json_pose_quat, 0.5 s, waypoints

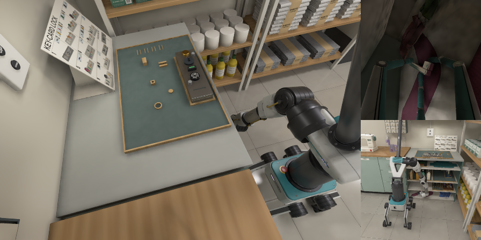R 601 -255 76, 88 28 -39, -37 -12 -92, 49, tips 0 -30 199, 27 16 199, -27 16 199. Base. Camera 673 123 1466, -7 -53 -84, -97 24 -7
{"arm": {"position": [0.601, -0.255, 0.076], "rotation": [0.445, -0.673, 0.493, -0.326], "gripper": 0.049, "thumb": [0.000, -0.030, 0.199], "index": [0.027, 0.016, 0.199], "middle": [-0.027, 0.016, 0.199]}, "base": [0.000, 0.000, 0.000]}

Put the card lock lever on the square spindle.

{"arm": {"position": [0.602, -0.256, 0.076], "gripper": 0.040, "thumb": [0.000, -0.020, 0.199], "index": [0.026, 0.014, 0.199], "middle": [-0.026, 0.015, 0.199]}}
